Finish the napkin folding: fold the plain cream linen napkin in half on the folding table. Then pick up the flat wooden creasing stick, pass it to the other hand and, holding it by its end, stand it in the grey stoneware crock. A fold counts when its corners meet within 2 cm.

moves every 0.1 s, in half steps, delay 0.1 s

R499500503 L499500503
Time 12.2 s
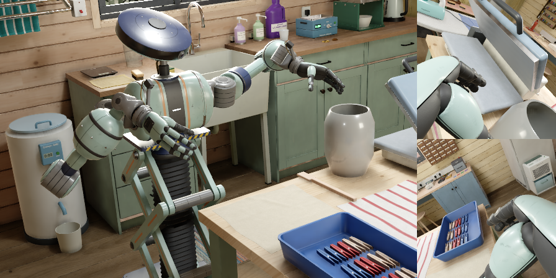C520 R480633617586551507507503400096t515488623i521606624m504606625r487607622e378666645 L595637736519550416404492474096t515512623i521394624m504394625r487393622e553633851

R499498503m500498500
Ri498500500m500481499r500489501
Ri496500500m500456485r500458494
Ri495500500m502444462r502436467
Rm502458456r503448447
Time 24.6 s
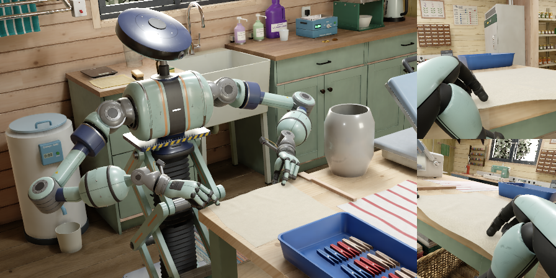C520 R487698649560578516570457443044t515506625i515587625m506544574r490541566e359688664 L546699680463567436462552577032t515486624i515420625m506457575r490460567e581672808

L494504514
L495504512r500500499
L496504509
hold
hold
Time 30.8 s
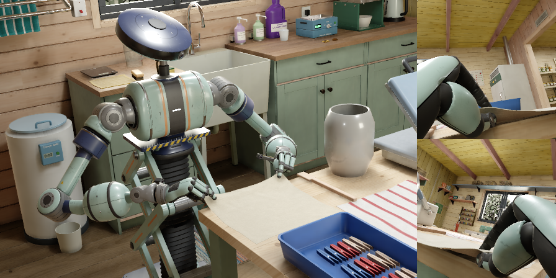C520 R491689647586552496547420463000t515539623i517553624m507545563r490543556e360704677 L545690679475540412476586546000t515460623i516444625m507456566r490458558e556706815

R497476504 L499476503t500498500i500502500r500500501
R497484504i502492497r500501499 L499488503
L499496503i500502499
Ri501492497 Lt500497499i500503499
hold
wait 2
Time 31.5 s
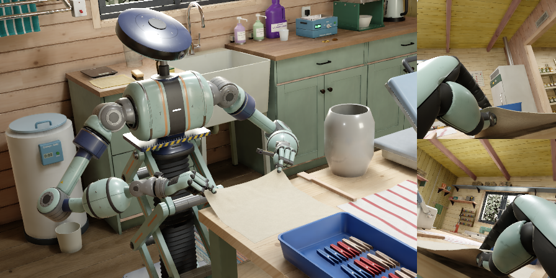C520 R491687647586552496547420463000t515540623i517553624m507545562r490544556e360703676 L545688679475540412476586546000t515459624i516445625m507456567r490458559e559704814

R503492496501502502500 L501490497503496501500
R506484490505504504500 L505480488507492501500
R514472479506506508500 L511466474512484501500
R520460469508508511500 L517456464517476502500e575438427
R524452460512510514500 L522450459521472505500t500495499i501504499m500500499r500500499e555458415
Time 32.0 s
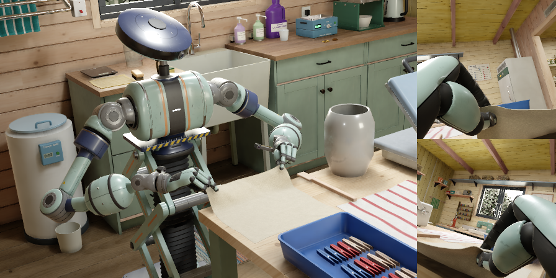C520 R495680640581558495550426455000t515540623i517553624m507545562r490544555e366702671 L549681672487549414467580550000t515459624i516445625m507456567r490458559e572692806

R529444456515512515500 L521448458522472504500t500494498i501505498m500500498e538474401
R530446450515512515500 L519450454522472504500t500493498i501506498r500499498
R531454448514512518500 L521456450522470504500t500492497i501508497m500499498r500499498
R534468444514512518500 L524466447522470504500t501491497i502509497m500499498r500499498
R537482440513512516500 L528476442522472504500m500499498
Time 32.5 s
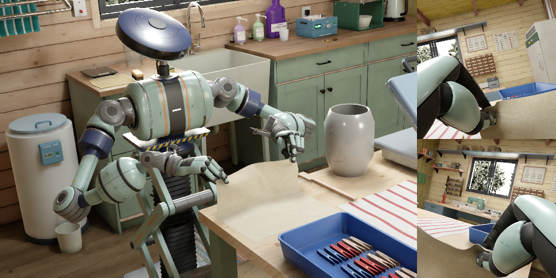C520 R503670627572570495555440442000t515540623i517553624m507545562r490544555e383693655 L556671660506565424451568554000t515459624i516445625m507455564r490457557e579688779

R538498439512512514500 L530492437524472503500i501508497
R537512440511512512500t501508497 L533506433522470504500i500509497e476494384
R534516444510510511500 L532514431520472503500i501509497e471492393
R529516451509508509500 L529516440517476502500e470492412
R521512467506506508500 L521514458514482502500t501490496
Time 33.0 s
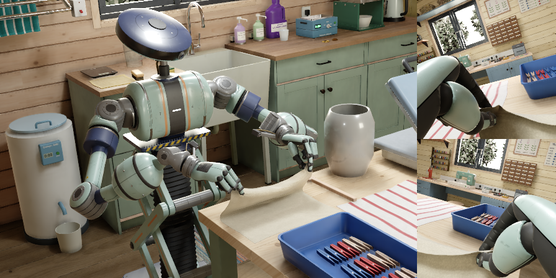C520 R513674610562579497555455430000t515540623i517553624m507545562r490544555e398687649 L567674641521580444434554552000t516459624i517446625m507455563r490457556e573686751

R511506483503504505500 L513506477507488501500
R504500495 L505500493t501491497i501507497r500499499
R500498500 L500498500500498500500t500495499i500504499
Lt500496499i500502499m500501501r500500501
Lm500501502r500501502
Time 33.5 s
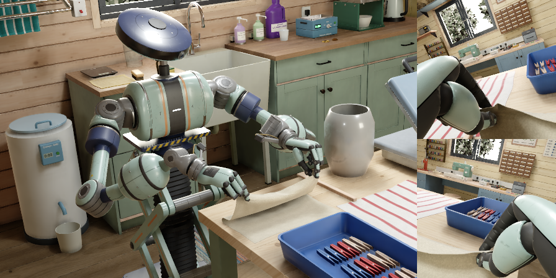C520 R515674608560580497555456429000t515540623i517553624m507545562r490544555e401685648 L569675639523581446431553550000t515459624i516445625m507455564r490457556e571685746

Li500503499m500501503r500502503
L499498503
Lt500496499
Lm500500501r500500501
hold
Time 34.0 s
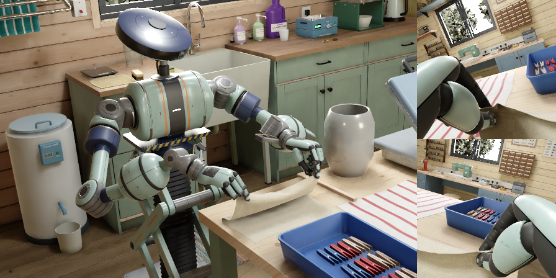C520 R514674608560580497555456429000t515540623i517553624m507545562r490544555e400686648 L569675639523581446432553550000t515459624i516445625m507456566r490458559e571685746

hold
R503500496501502502500 L503502494502498499500
R508506489502504504500 L507506483504496500500
R513516482504504503500 L511512474505492502500
R513526477504502503500 L515520468505492502500
R512534480502502504500 L514530470504494500500
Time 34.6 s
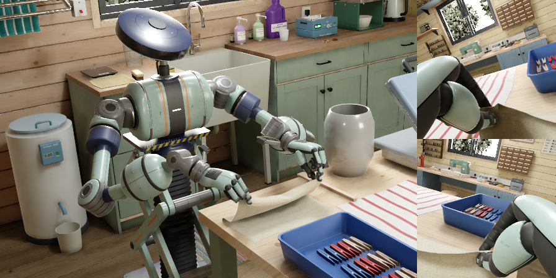C520 R517677604559581497554458427000t515540623i517553624m507545562r490544555e404685648 L571678635525583450429551549000t515459624i516445625m507456567r490458559e569685741

R508538485 L511536478
R508540489 L509542486
R508538489e523516509 L506542490e490510494
R506530490e523514509 L504536491
R503522494 L505524493
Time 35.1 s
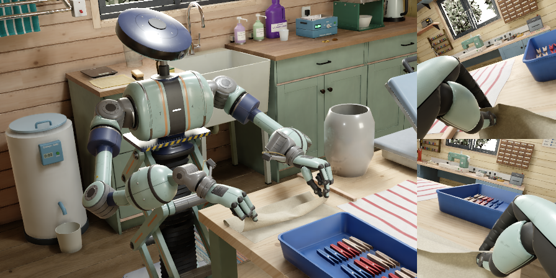C520 R520688599558582497554460426000t515540623i517553624m507545562r490544555e406689650 L574689629526584452428550548000t515459624i516445625m507456567r490458559e566688741

R499510498 L501512497
R499502503
L497498504
hold
hold
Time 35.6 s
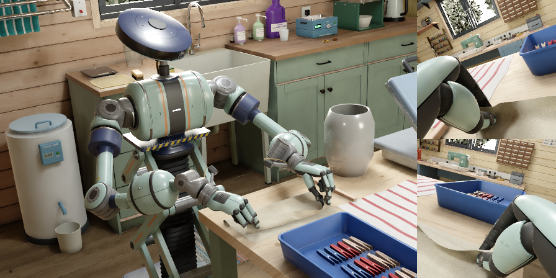C520 R520690598558582497554459426000t515540623i517553624m507545562r490544555e406689650 L575691628526584452428550548000t515459624i516445625m507456567r490458559e566688741

hold
hold
hold
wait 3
R499496503t501505498i501495498m500500501r500499501 L500496500t500499499i500501499m500500501r500500501
R502496499t500494500i499507500m500498504r500498504 L502496499t500509500i499492500m500500502r500501503
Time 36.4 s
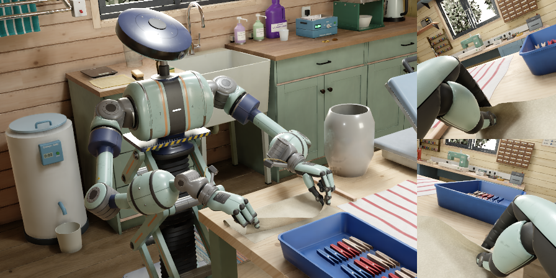C520 R520690598558582497554459426000t515540623i517553624m507545563r490543556e406689650 L575691628526584452428550548000t515459624i516445625m507456567r490458559e566688741

R504496495t500483501i499518501m500497507r500496507 L504496495t500519501i499484501r500501505
R507496492t500480501i499521501m499499510r500499506 L507494492t500521501i499482501m500502505r500501505
R509494486t500485501i499516501r500499506 L510494488r500501504
R510496481r500500504 L512494485
R513496477m500501502 L514494479m499499503r500500501
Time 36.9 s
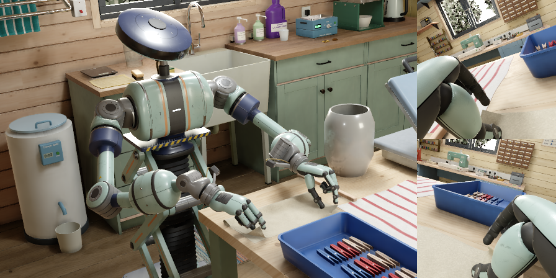C520 R522689594558582497554460426023t515520624i515574625m506543573r490540565e410687649 L578690625526584452428550548023t515480625i515426626m507458572r490460566e565687738

R514496475 L518496475t500502499
R517496476r500500501 L517496473
R516494474 L517494476t500500499
R515492476 L515490476
R513488477 L515488476t500500501
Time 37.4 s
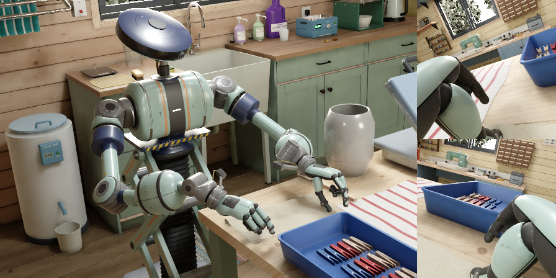C520 R527689586558582497554460426025t515519624i515575625m506544574r490540566e417682647 L583689617526584452428550548025t515481624i515426626m506457574r490460566e563684733

R512484480 L514484479
R510480485 L510480485
R500470500 L500468500
R491458514 L492456515e502478487
R487442523 L487444523e507474492
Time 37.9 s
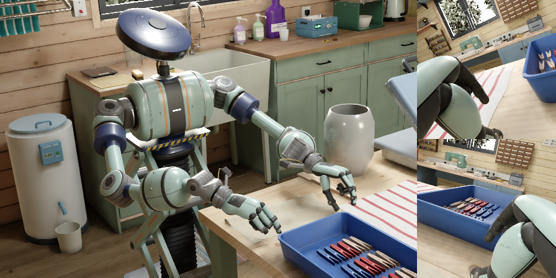C520 R529683583558582497554460426025t515519624i515575625m506544574r490540566e420677646 L585684614526584452428550548025t515481625i515426626m506457574r490460566e563679730

R484436526 L486436525
R489450522 L491450521
R492468515 L494468514
R496484509 L497486506
L497494504
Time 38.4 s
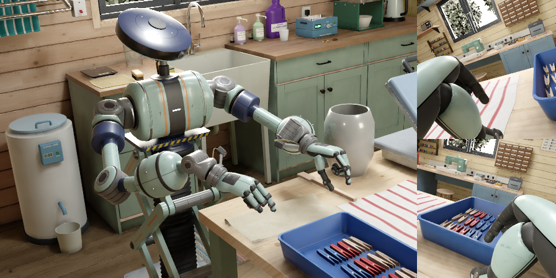C520 R527671588558582497554459426025t515519624i515575625m506544574r490540566e417673644 L583672618526583452428550548025t515481625i515426626m506457574r490460566e566676730

hold
hold
R502498512496496502500t500501500i500498500e523504506 L494486505
R508500523493492504500t500503500i500497500e523504506 L487470509
R517502541488488506500t501509499i501491499m500500498r500500498 L476444515
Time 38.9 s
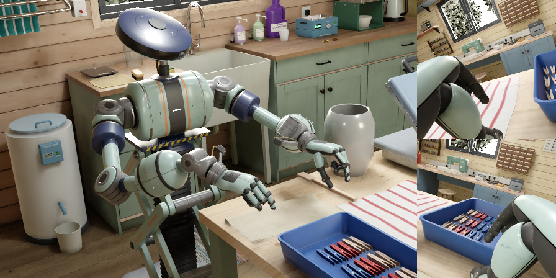C520 R528671590557582497557458429023t515520624i515574625m506544574r490540566e418674645 L581669619526584452428550548025t515481625i515426626m506457574r490460566e566674730

R523500553481484510500t499500500i500499500m500499500r500500499 L466422522
R526500563477480512500t499499500m500500501r500500501 L460402532500502500500
R529500568475478513500m500500501r500500501 L459390542497508499500e508452489
R529502568475478513500 L466392556492518497500
R532502569475478513500e522486500 L477404568488526495500
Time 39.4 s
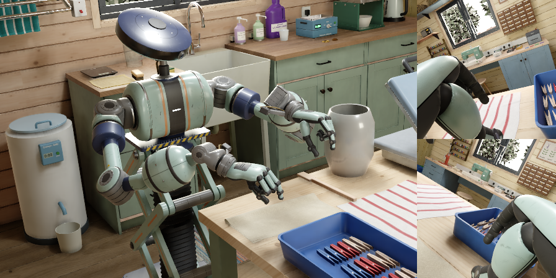C520 R535672605549587488572452450021t515522624i516572625m506543574r490540566e419674645 L571643628524582447432553551025t515481625i515426626m506457574r490460566e569664729

R532500569475478513500e518474495 L489420574487530496500
R529500568475478513500e517466493 L497434572487532496500
R528502567475478513500e519458493 L501444572486534494500
R529502568475478513500e520446492 L503446571484534495500
R529504568475478513500e524446494 L503450571484534495500
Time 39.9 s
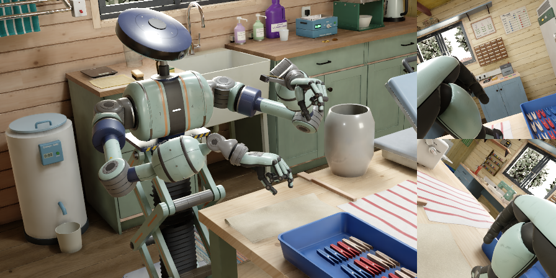C520 R543673623541588476586453479021t515522624i516572625m506544574r490540566e422664643 L569625647510573432453563561025t515481625i515426626m506457574r490460566e580664747

R529502568475478513500e531452499 L503448571486534494500
R528502567478478514500e538452503 L502448569487534496500
R527502569477478512500e539446505 L502448569484534495500
R526504568475478513500e538440507 L502450569484534495500
R528502567475478513500e543430514 L502448569487534496500
